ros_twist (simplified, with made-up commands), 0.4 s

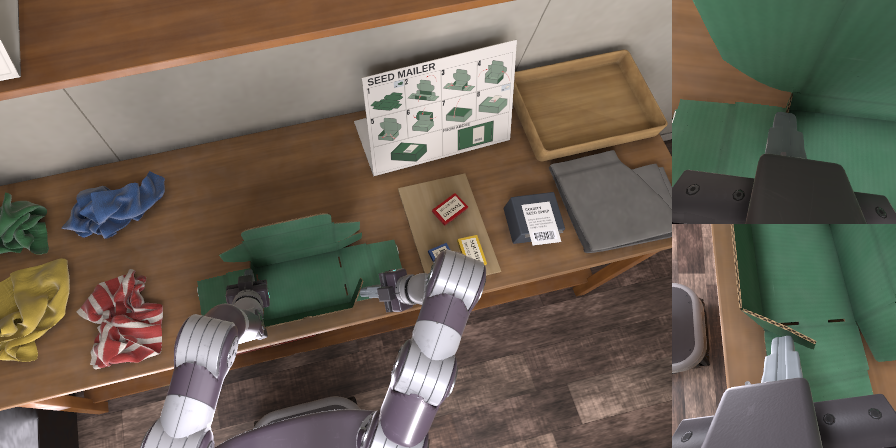R 409 -247 61, 31 63 -72, 93 -2 38, 0. L 511 32 84, 70 -5 -72, -7 -100 -1, 0. Base. Camera 95 -93 1390, 36 -9 -93, -24 -97 0

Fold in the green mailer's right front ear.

right_twist: {linear: {x: 0.010, y: 0.112, z: 0.012}, angular: {x: 0.00, y: 0.00, z: 0.00}}
right_gripper: {position: 0.000}
left_twist: {linear: {x: 0.000, y: 0.000, z: 0.000}, angular: {x: 0.00, y: 0.00, z: 0.00}}
left_gripper: {position: 0.000}
cmd_vel: {linear: {x: 0.000, y: 0.000}, angular: {z: 0.000}}
